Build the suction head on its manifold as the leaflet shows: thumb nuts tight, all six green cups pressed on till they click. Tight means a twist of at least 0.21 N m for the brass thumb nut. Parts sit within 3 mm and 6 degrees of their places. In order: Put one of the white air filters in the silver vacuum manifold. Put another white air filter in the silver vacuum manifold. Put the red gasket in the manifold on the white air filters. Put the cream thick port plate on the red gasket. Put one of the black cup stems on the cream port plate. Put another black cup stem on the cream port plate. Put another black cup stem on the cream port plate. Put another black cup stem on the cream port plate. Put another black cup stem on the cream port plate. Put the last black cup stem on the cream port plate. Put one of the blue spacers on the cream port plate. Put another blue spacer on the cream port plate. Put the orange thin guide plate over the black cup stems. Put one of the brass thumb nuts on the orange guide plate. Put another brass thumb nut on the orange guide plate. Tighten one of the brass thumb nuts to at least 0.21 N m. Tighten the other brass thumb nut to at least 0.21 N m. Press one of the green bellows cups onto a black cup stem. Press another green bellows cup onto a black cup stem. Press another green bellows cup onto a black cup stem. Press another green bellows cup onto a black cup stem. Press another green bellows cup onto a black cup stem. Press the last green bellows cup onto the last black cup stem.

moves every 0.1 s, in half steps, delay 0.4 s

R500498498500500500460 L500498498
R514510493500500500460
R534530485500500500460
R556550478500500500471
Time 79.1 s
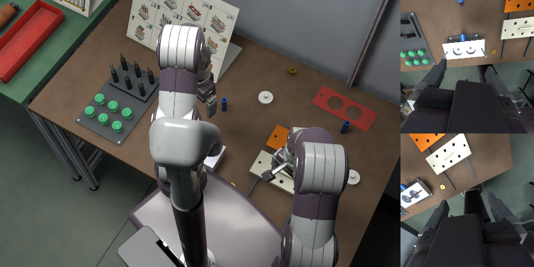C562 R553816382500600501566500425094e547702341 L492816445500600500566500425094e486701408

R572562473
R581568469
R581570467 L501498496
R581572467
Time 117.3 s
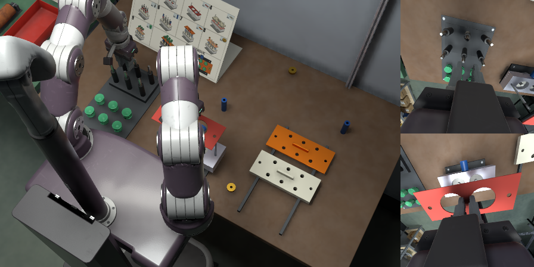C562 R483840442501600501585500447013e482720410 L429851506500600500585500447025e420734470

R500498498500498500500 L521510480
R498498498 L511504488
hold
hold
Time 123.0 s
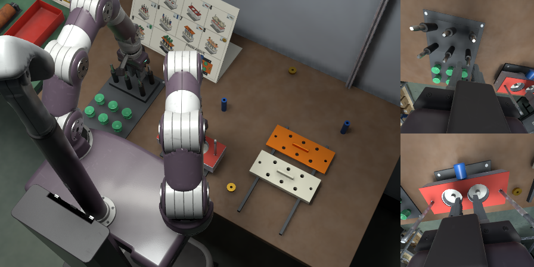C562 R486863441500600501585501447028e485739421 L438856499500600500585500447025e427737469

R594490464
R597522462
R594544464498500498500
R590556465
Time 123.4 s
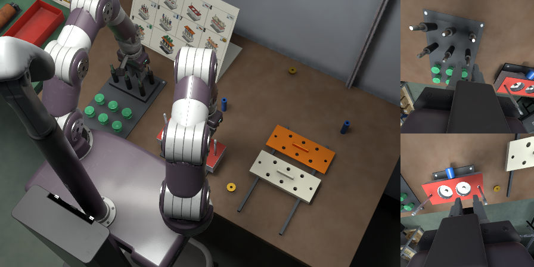C562 R498845437499600502585501447028e493723410 L439856498500600500585500447025e427737469

R588556464 L498498498
R588556464
R590556465
R590556465
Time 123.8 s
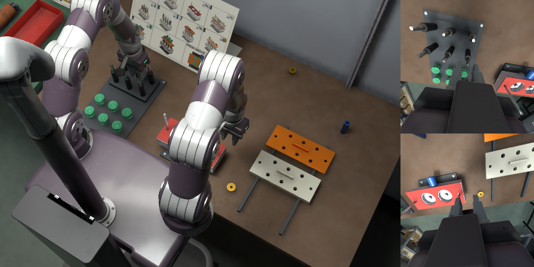C562 R518848430499600501585501447028e507725407 L439856498500600500585500447025e427737469

R589556467
R585554468
R578548470
R561538475
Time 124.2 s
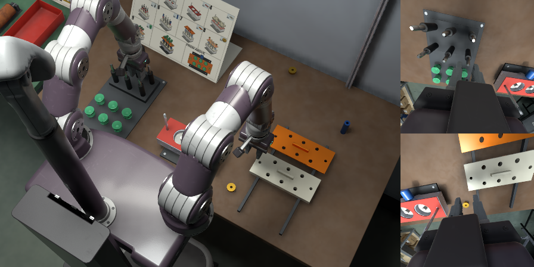C562 R536861423500600501585501447028e523737406 L439856498500600500585500447025e427737468

R543526481
R523512491
hold
R500498498500500500500
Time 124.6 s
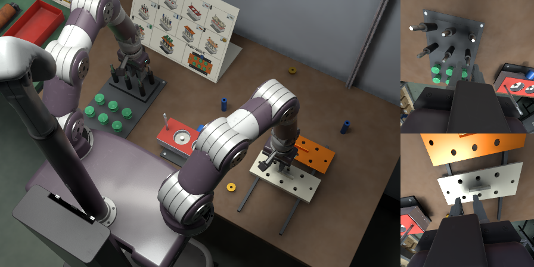C562 R554872416500600500585501447028e537749401 L439856498500600500585500447025e427737468

R498498498
hold
hold
hold
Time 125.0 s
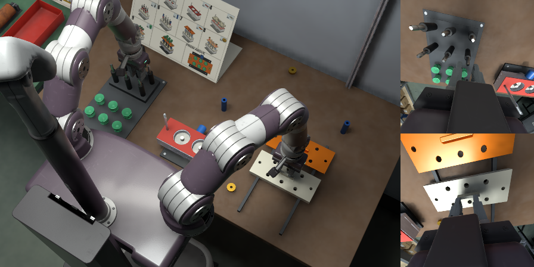C562 R560876414500600500585500447028e540753399 L439856498500600500585500447025e427737468

hold
hold
R498498502
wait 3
R497500497500500500540
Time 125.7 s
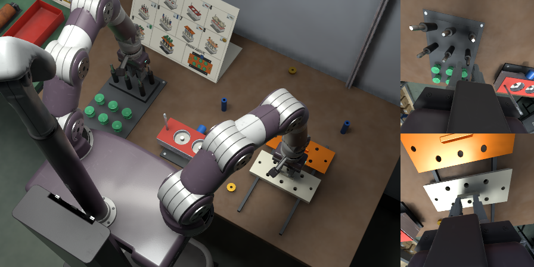C562 R560876414500600500585500447028e540753399 L439856498500600500585500447025e427737468

R497500497500500500540
R498498500500500500536
hold
hold
hold
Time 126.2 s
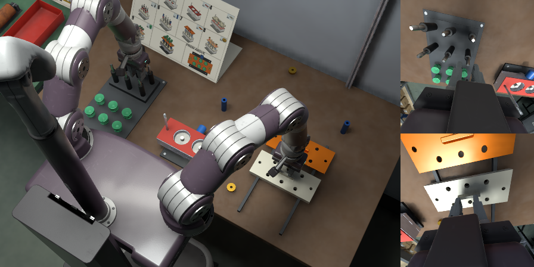C562 R560876414500600500585500447055e540753399 L439856498500600500585500447025e427737468

R500506498
R503516497
R503524497
R500526498
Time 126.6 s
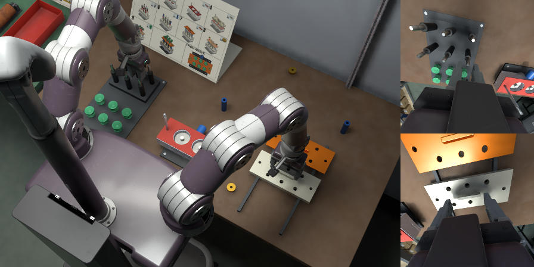C562 R560876414500600500585500447076e540753399 L439856498500600500585500447025e427737468

R498524498
R498516498
R500508500
hold
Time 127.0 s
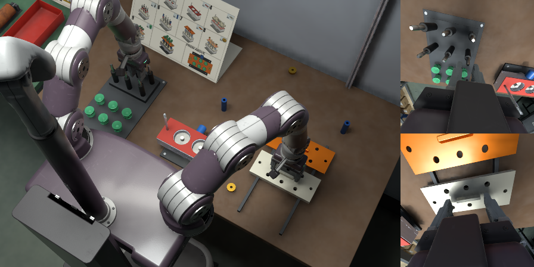C562 R561880414500600500585500447076e541756400 L439856498500600500585500447025e427737468

R498500498
hold
hold
R498498500500500500460
